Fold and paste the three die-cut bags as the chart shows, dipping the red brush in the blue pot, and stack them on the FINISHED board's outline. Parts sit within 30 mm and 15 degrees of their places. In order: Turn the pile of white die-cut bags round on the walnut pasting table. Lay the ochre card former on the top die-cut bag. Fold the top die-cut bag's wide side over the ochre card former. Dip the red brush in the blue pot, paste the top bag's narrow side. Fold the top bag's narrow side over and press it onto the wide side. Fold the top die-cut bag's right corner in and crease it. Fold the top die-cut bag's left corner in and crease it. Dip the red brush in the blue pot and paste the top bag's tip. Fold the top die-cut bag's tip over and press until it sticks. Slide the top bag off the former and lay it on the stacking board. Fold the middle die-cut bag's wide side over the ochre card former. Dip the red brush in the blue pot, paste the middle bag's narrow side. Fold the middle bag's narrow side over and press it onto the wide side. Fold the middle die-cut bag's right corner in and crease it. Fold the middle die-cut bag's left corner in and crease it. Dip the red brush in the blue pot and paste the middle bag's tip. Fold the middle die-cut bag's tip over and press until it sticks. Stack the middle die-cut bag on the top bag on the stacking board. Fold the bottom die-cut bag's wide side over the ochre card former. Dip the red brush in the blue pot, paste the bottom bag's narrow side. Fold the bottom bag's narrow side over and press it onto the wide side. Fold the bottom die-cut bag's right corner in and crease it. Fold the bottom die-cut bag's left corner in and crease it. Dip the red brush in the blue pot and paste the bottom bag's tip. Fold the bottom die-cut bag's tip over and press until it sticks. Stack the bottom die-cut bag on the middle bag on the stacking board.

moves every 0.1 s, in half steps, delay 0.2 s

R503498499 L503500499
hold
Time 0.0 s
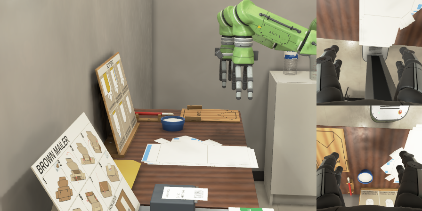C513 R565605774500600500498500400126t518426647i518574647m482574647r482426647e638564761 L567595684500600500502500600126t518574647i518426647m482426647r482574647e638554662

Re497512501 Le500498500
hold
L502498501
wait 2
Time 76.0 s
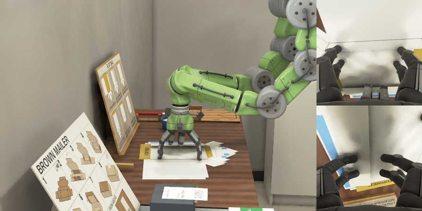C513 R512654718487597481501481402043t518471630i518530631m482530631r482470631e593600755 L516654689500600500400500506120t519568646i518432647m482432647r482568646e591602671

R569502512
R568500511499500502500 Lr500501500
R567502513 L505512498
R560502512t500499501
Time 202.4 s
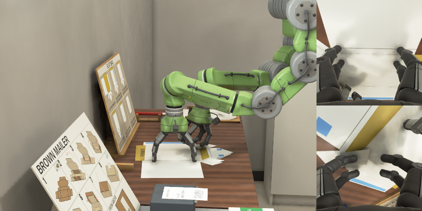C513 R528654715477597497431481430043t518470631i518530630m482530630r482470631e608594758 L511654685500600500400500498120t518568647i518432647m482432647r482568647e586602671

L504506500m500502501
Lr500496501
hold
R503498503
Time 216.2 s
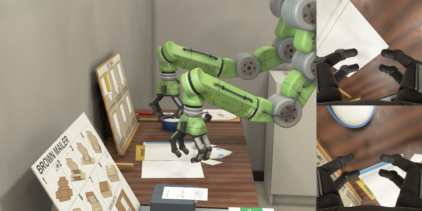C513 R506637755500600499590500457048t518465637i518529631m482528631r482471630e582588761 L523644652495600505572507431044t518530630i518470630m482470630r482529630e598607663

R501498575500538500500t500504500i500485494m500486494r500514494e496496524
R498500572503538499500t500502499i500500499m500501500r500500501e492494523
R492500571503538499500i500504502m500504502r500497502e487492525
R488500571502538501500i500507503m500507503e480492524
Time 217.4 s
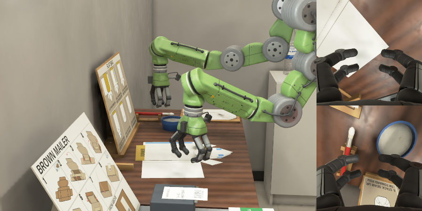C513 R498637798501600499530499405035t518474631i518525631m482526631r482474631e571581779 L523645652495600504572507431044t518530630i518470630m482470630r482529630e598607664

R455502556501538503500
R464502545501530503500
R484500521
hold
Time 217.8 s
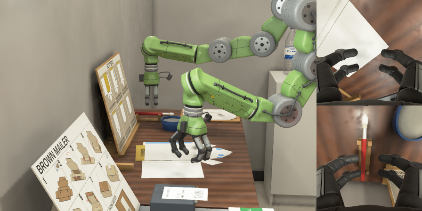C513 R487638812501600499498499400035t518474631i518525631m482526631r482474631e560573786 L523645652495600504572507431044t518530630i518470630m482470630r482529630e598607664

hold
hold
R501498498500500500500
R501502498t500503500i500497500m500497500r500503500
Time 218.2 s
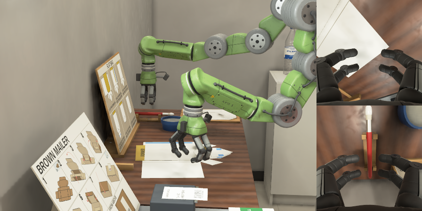C513 R485639815500600500492500400035t518474631i518525631m482526631r482474631e557571788 L523645652495600504572507431044t518530630i518470630m482470630r482529630e598607664

R503520499t500506500i500495500m500495500r500505500
R505538498i500495500m500495500r500505500
R503546497i500495500m500495500r500505500
R503546499t500502500i500495500m500495500r500505500
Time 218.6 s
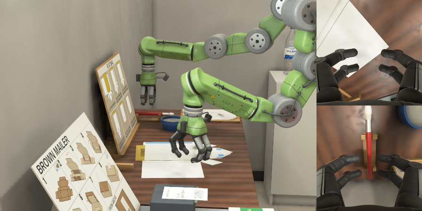C513 R485640815500600500492500400030t518477631i518523631m482523631r482476631e557572788 L523645652495600504572507431044t518530630i518470630m482470630r482529630e598607664

R503538499t500502500i500495500m500495500r500505500
R503528499t500503500i500495500m500495500r500505500
R503514499t500504500i500495500m500495500r500505500
Rt500504500i500495500m500495500r500505500
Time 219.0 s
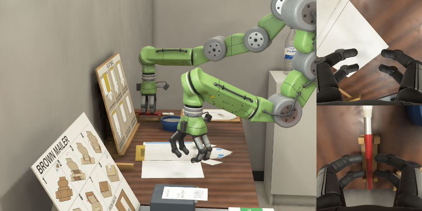C513 R485650814500600500492500400020t518481631i518517631m482517631r482482631e556574788 L523645652495600504572507431044t518530630i518470630m482470630r482529630e598607664

Rt500504500i500495500m500495500r500505500
Rt500504500i500501500m500500499r500500499
Rt500500499i500499499m500498499r500502499
Rt500503497i500492496m500492496r500508496
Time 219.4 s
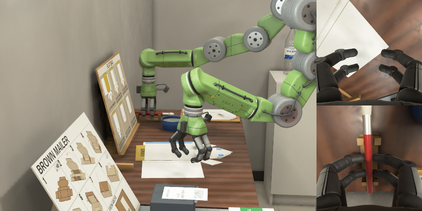C513 R485652815500600500492500400012t518485631i518513631m482513631r482486631e556574788 L523645652495600504572507431044t518530630i518470630m482470630r482529630e598607664

Rt500507495i500485492m500486492r500514492
Rt500510494i500483490m500483490r500518490
hold
Rr500517490
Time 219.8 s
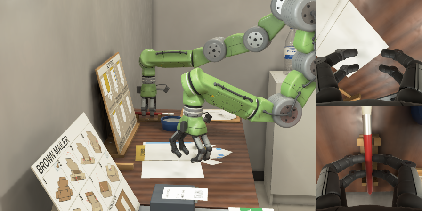C513 R485652814500600500492500400010t518486630i518512630m482512631r482487631e556575788 L523645652495600504572507431044t518530630i518470630m482470630r482529630e598607664

hold
hold
hold
R504496500
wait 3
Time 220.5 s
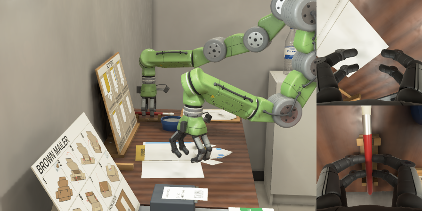C513 R485652814500600500492500400008t518487630i518511630m482511630r482488630e557575788 L523645652495600504572507431044t518530630i518470630m482470630r482529630e598607664

R504476500
R507452499500500504500
R516432494503502517500e551534484
R529424485505504528500e578556474
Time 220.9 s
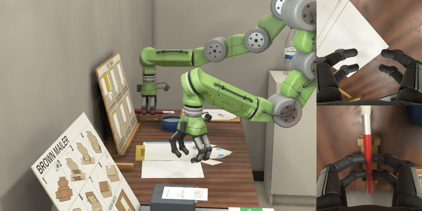C513 R485649815499600500492500400008t518487630i518511630m482511630r482488630e557575788 L523645652495600504572507431044t518530630i518470630m482470630r482529630e598607664

R527434470505508533500
R516454459507512534500
R508468453507514534500
R508472453507514534500
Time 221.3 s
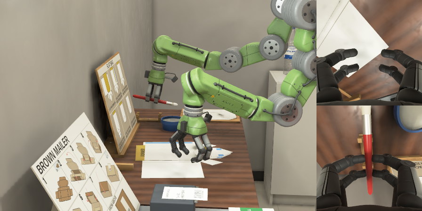C513 R489635811479598504487502401008t518487630i518511630m482511630r482488630e572584783 L524644652495600504572507431044t518530630i518470630m482470630r482529630e599606664

R511474452507514534500
R515472452509514535500
R518472451508514536500
R520474452508514536500
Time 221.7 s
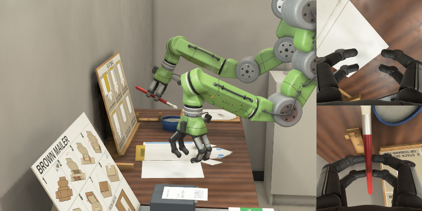C513 R490629801457589513476503403008t518487630i518511630m482511630r482488630e587593774 L523645652495600504572507431044t518530630i518470630m482470630r482529630e598606664

R521482454507514534500
R519492458507514529500
R512518474504508520500
R505542489
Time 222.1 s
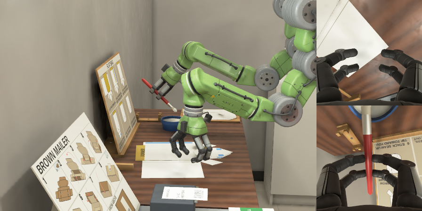C513 R494624791438575524465501406008t518487630i518511630m482511630r482488630e603600767 L523645652495600504572507431044t518530630i518470630m482470630r482529630e598606664

R502542496
R503528499
R504512500
R508498497
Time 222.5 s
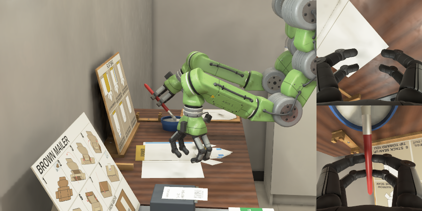C513 R494630789434571526463500407008t518487630i518511630m482511630r482488630e610603765 L523645652495600504572507431044t518530630i518470630m482470630r482529630e598606664

R505468494
R503446488500498500500
R509458471500492500500
R515486452500488500500
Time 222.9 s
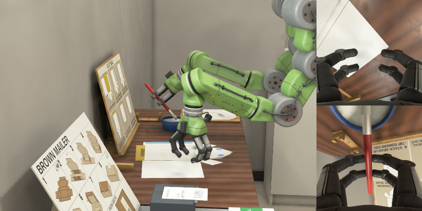C513 R495627788434570526464500407008t518487630i518511630m482511630r482488630e611602765 L523645652495600504572507431044t518530630i518470630m482470630r482529630e598606664

R518498445500486500500
R521500444500486500500
R522500442500486500500
R522502442500486500500
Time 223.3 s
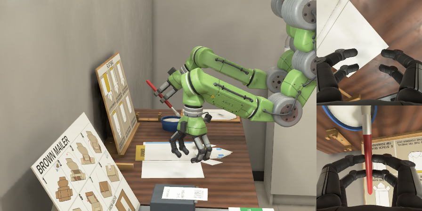C513 R498624778432571520472500404008t518487630i518511630m482511630r482488630e613602765 L523645652495600504572507431044t518530630i518470630m482470630r482529630e598606664

R522504442498486499500
R522504442498486499500
R523502440500486500500
R523502440500486500500
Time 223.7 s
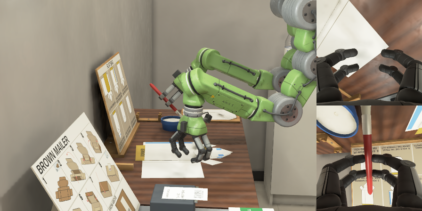C513 R502625765431571513481500402008t518487630i518511630m482511630r482488630e618602764 L523645652495600504572507431044t518530630i518470630m482470630r482529630e598606664

R522502442499486502500
R522502442497486501500
R524504441498486499500
R524502441500486500500
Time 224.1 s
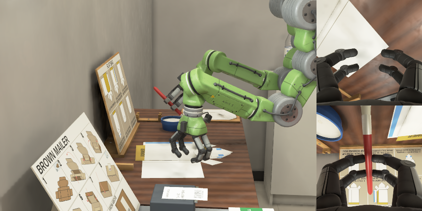C513 R506625752429570507491500400008t518487630i518511630m482511630r482488630e622602765 L523645652495600504572507431044t518530630i518470630m482470630r482529630e598606664

R524502441500486500500
R524504441500484500500
R522502442500484500500
R524502443498486499500
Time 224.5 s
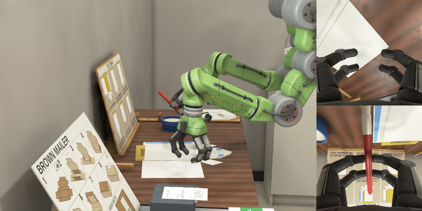C513 R511626739429571499501500400008t518487630i518511630m482511630r482488630e625602766 L523645652495600504572507431044t518530630i518470630m482470630r482529630e598606664

R524502441498486499500
R524504441500486500500
R524502441500486500500
R526502442498486499500
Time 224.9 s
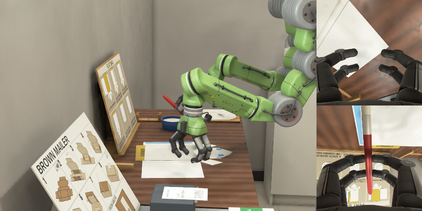C513 R516627726430571492512500401008t518487630i518511630m482511630r482488630e625602767 L523645652495600504572507431044t518530630i518470630m482470630r482529630e598606664

R526502442498484499500
R526502442500486500500
R526502442500486500500
R525502445500486500500
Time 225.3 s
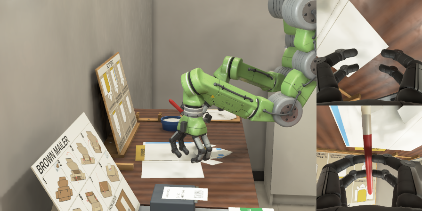C513 R520627715431571486521500402008t518487630i518511630m482511630r482488630e624602768 L523645652495600504572507431044t518530630i518470630m482470630r482529630e598606664

R516502465
R508500488498496499500
hold
hold
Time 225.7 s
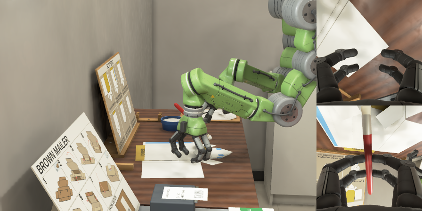C513 R525628703432571480529501404008t518487630i518511630m482511630r482488630e622602767 L523645652495600504572507431044t518530630i518470630m482470630r482529630e598606664

hold
hold
R501498503
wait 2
R502500501
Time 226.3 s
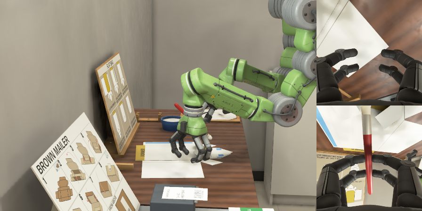C513 R525628704433571479529500404008t518487630i518511630m482511630r482488630e622602767 L523645652495600504572507431044t518530630i518470630m482470630r482529630e598606664

hold
hold
R513500477500494500500
R523502449500488500500e489506491
R533508427500482500500e484508486
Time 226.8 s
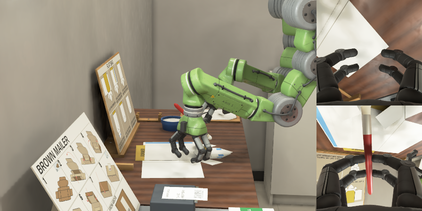C513 R525628704433571479529500404008t518487630i518511630m482511630r482488630e622602767 L523645652495600504572507431044t518530630i518470630m482470630r482529630e598606664

R538518421500480500500e487506485
R527534444e493506492
R513550477e500510500 Le500500500
R504542495
